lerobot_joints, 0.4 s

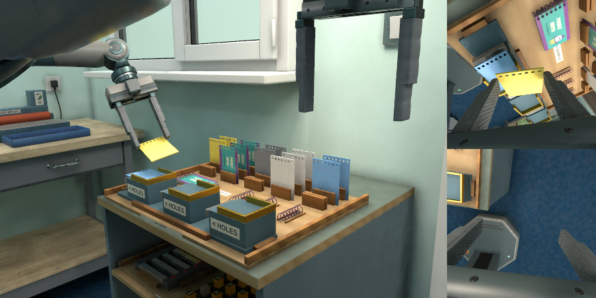R joints 121 46 -107 114 -69 87 -116, 529 -233 290, 0 0 -100, 0 -100 0, 128. L joints 91 67 -95 92 119 -72 91, 602 373 156, 4 -52 -85, 95 -26 20, 74. Torso joints 704. Base. Camera 42 -500 360, 67 71 -23, 72 -69 -3
{"right_j1.pos": 120.7, "right_j2.pos": 45.7, "right_j3.pos": -106.8, "right_j4.pos": 113.8, "right_j5.pos": -68.5, "right_j6.pos": 87.0, "right_j7.pos": -115.5, "right_grip.pos": 100, "left_j1.pos": 91.1, "left_j2.pos": 66.6, "left_j3.pos": -94.8, "left_j4.pos": 91.6, "left_j5.pos": 119.1, "left_j6.pos": -71.8, "left_j7.pos": 91.0, "left_grip.pos": 57, "t1.pos": 704.1, "forward.pos": 0.0, "left.pos": 0.0, "turn_left.pos": 0.0}

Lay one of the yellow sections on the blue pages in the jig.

{"right_j1.pos": 120.6, "right_j2.pos": 45.7, "right_j3.pos": -106.8, "right_j4.pos": 113.8, "right_j5.pos": -68.6, "right_j6.pos": 87.0, "right_j7.pos": -115.5, "right_grip.pos": 100, "left_j1.pos": 81.9, "left_j2.pos": 70.8, "left_j3.pos": -95.3, "left_j4.pos": 89.4, "left_j5.pos": 133.2, "left_j6.pos": -67.9, "left_j7.pos": 94.1, "left_grip.pos": 56, "t1.pos": 704.9, "forward.pos": 0.0, "left.pos": -0.1, "turn_left.pos": 0.0}
